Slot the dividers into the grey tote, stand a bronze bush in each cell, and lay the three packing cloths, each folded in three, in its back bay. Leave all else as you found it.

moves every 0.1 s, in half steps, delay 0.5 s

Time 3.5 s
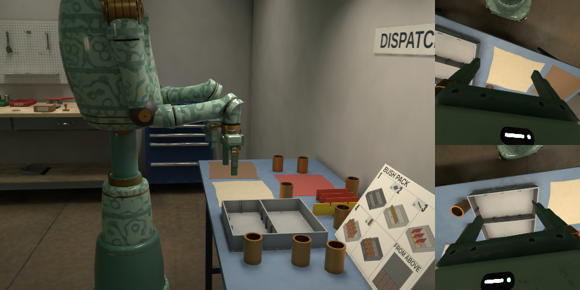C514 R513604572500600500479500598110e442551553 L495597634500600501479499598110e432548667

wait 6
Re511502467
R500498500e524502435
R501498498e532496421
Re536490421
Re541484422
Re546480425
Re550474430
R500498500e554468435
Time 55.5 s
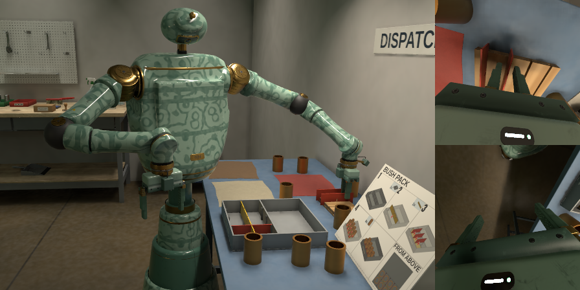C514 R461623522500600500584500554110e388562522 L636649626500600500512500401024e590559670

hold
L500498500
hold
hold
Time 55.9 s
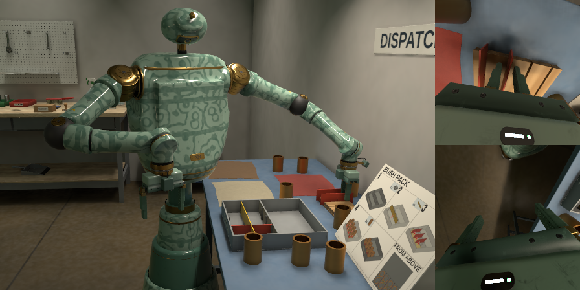C514 R461623522500600500584500554110e388562522 L636650626500600500512500401024e590560669

hold
L500492500
L500484500
L500474500
L500462500
L499446502
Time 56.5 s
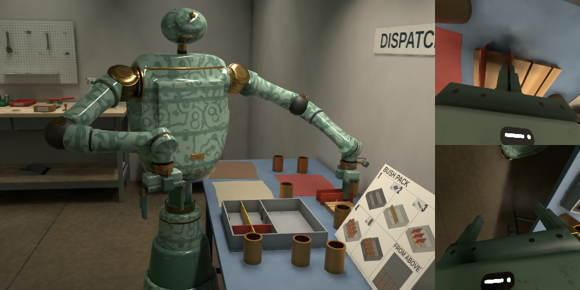C514 R461623522500600500584500554110e388562522 L636650626500600500512500401002e590560669

L497436501
L490434494
L480440487
L464454478
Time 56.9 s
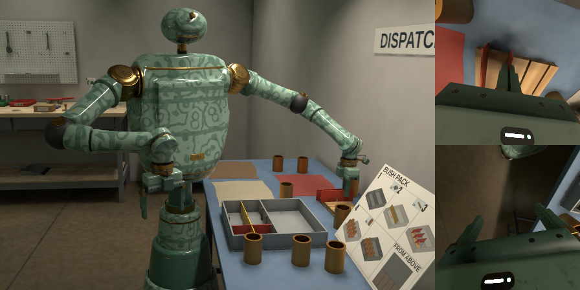C514 R461624522500600500584500554110e388562522 L636646626501600500512500401002e591558671

L450470467
L436486459
L428496453
L423500450501502503500
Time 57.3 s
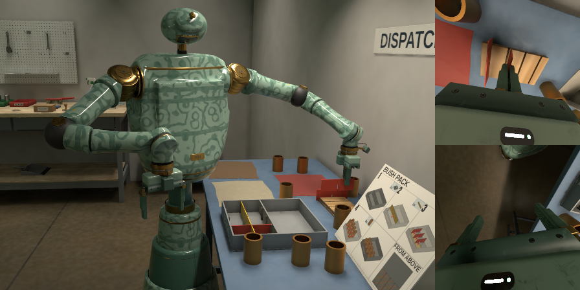C514 R461623522500600500584500554110e388562522 L634632625501600500512500401002e592550677

L423500450
L424500451
L423500450e505512473
L423500450
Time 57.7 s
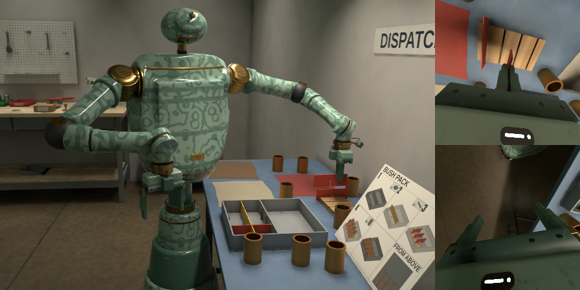C514 R461624522500600500584500554110e388562522 L624628618501600500512500401002e592548678

L423500450
L423500450
L422500452
L423500453
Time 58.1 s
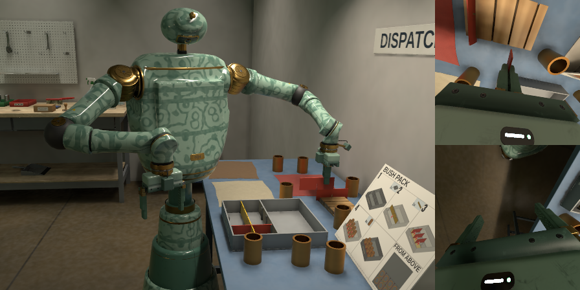C514 R461623522500600500584500554110e389562522 L608628608500600500511500401002e592550675

L424500451
L423500450
L423500450500502500500
L424500451
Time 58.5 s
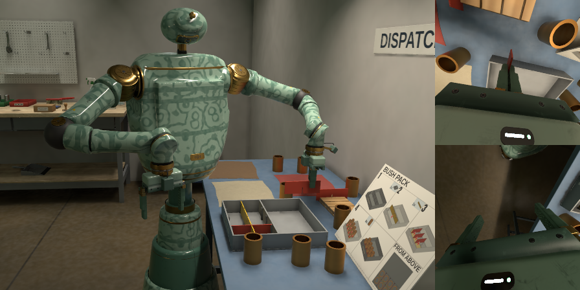C514 R461624522500600500584500554110e389562522 L591628597500600500511500401002e592554668

L424500451
L424500451
L424500451
L427504458
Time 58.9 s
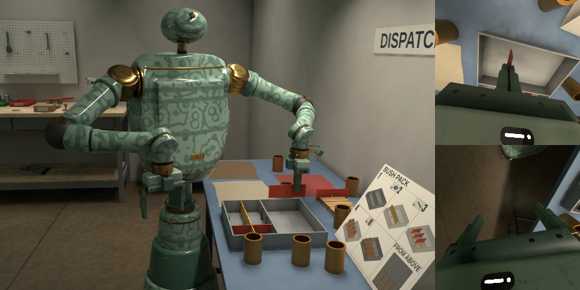C514 R461623522500600500584500554110e389562522 L575629587500600500511500401002e592561657

L435506465
L443512474
L452518482
L463520491
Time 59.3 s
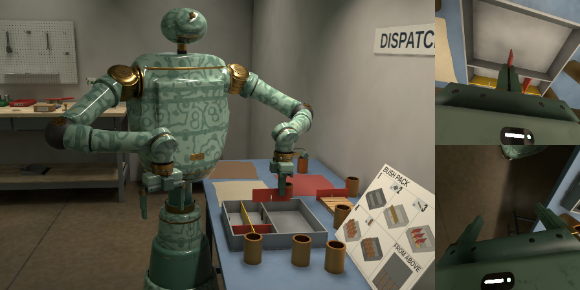C514 R461623522500600500584500554110e389562522 L559629576500600500510500401002e589566644

L472520497
L479514499
L488508500
L496504500
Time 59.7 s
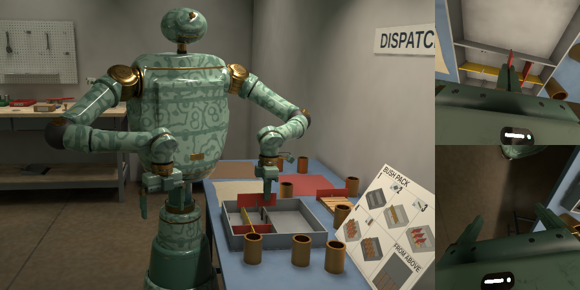C514 R461624522500600500584500554110e389562522 L545631569500600500510500401002e584570631

hold
hold
hold
L499500502
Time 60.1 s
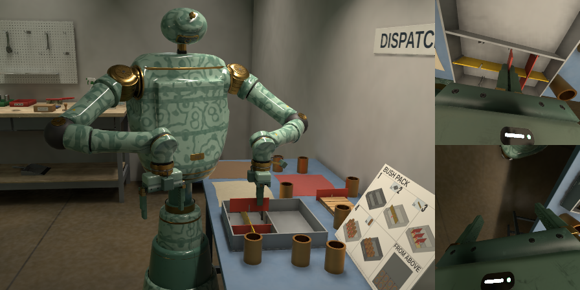C514 R461623522500600500584500554110e388562522 L540635568500600500510500401002e580574628

L496504502
L496508502
L496510502
L499510502
L499510502
L500510500
